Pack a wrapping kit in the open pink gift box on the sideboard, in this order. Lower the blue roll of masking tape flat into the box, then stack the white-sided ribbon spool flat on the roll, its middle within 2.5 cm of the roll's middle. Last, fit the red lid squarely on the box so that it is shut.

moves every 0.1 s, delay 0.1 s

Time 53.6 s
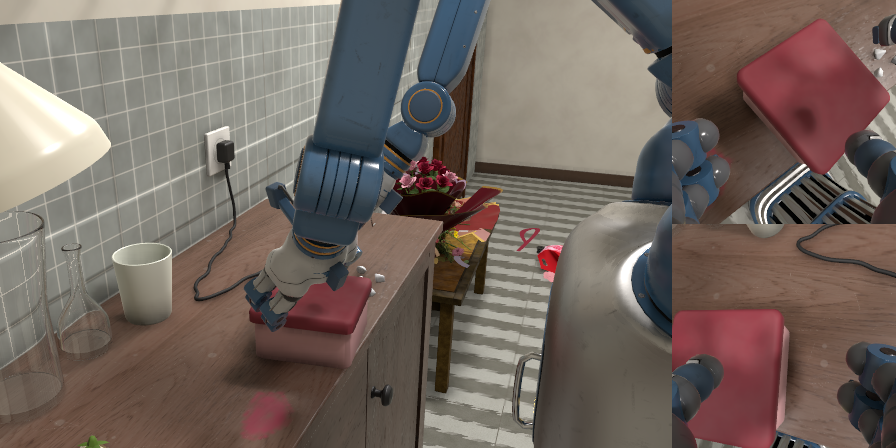C520 R507579466439578491520526594078t500449616i515549618m485549617e572467484 L497579415482578561577473557079t500551616i515449617m485450618e532463382

R533477510 L519477470
R529480508 L516480474
R523483506 L513483478
R517488505 L510488484
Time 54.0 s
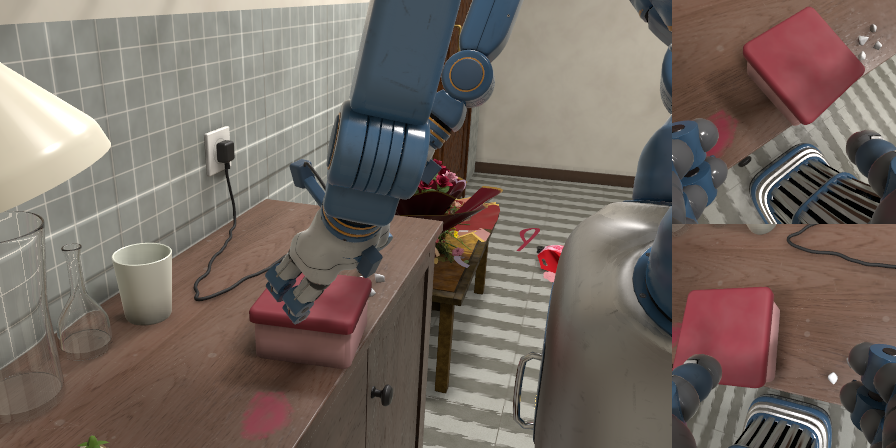C520 R520570469439578491520526594079t500448616i515550617m485550617e587459486 L504570404482577561577473557080t500552616i515449618m485449618e539455369

R512492504 L507492489
R506496502 L503496495
hold
R500500500 L500500500
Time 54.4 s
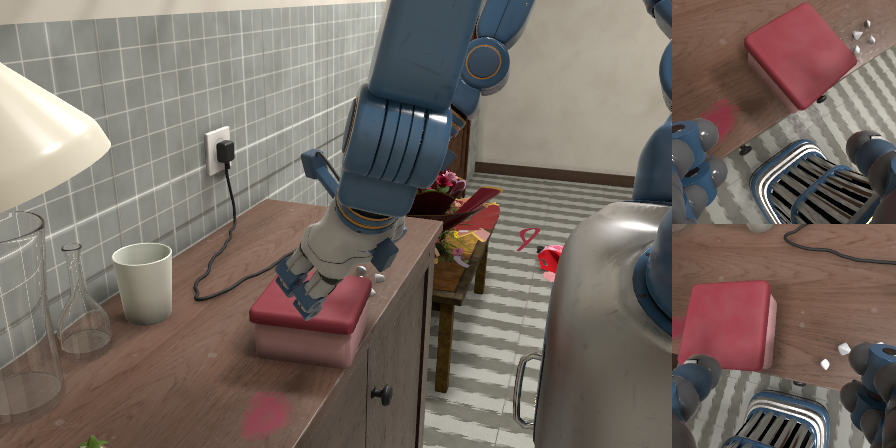C520 R523568470439578491520526594079t500448616i515550617m485550617e591457486 L506568401483578561577473557080t500552616i515449618m485449618e541453365

hold
hold
hold
hold
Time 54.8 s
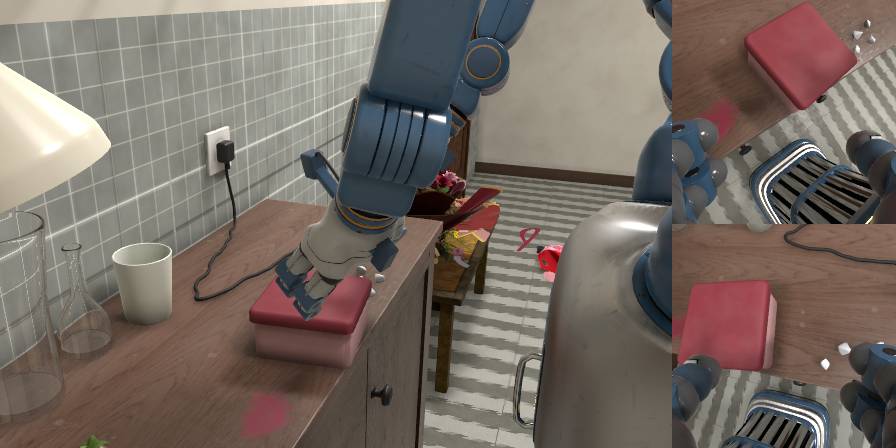C520 R523568470439578491520526594079t500448616i515550617m485550617e591457486 L506568401483578561577473557080t500552616i515449618m485449618e542453365

hold
hold
hold
hold
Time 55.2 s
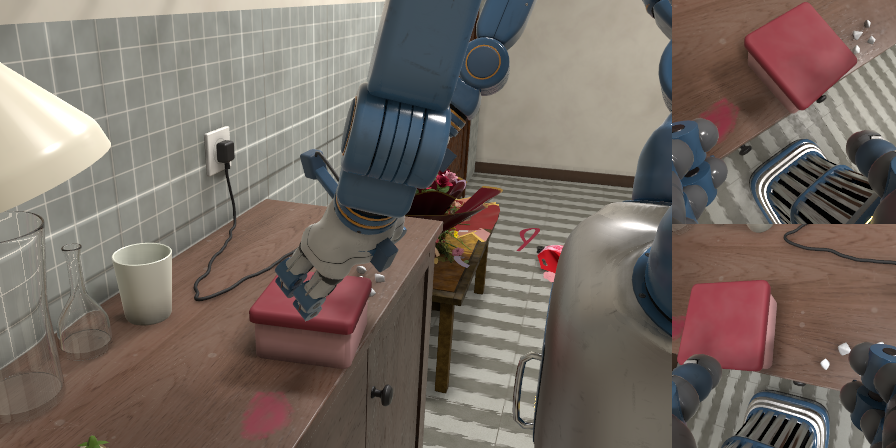C520 R523568470439578491520526594079t500448616i515550617m485550617e591457486 L506568401483578561577473557080t500552616i515449618m485449618e541453365

hold
hold
hold
hold
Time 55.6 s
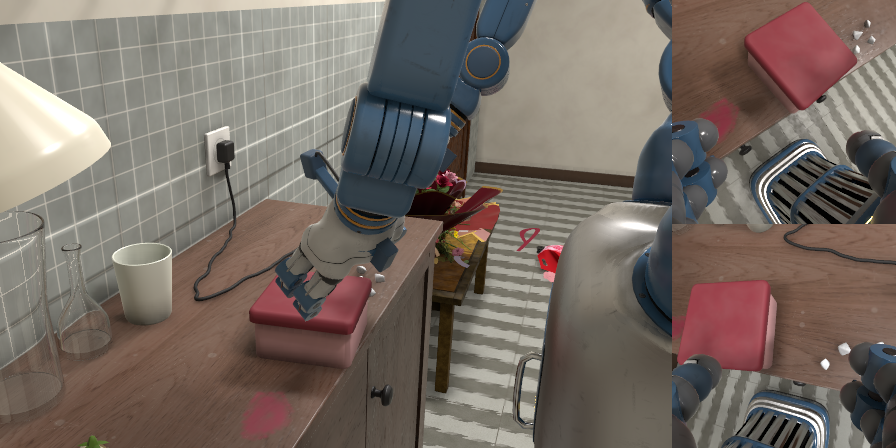C520 R523568470439579491520526594079t500448616i515550617m485550617e591457486 L506568401483578561577473557080t500552616i515449618m485449618e541453365

done
